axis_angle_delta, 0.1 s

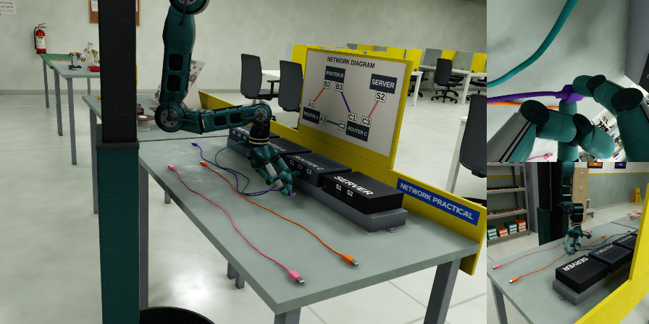R 355 -146 912, 43 -51 -75, 48 -57 66, 24, tips 0 29 106, 13 7 155, -14 8 156. Base. Camera -152 -1222 1369, 31 90 -30, 95 -31 7

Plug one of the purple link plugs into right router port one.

position: 0.4 2.2 0.8; rotation: 0.02 0.03 1.00 10.0; gripper: 0.9; thumb: 0.0 0.0 0.0; index: -0.9 -0.6 -0.4; middle: 0.9 -0.6 -0.4
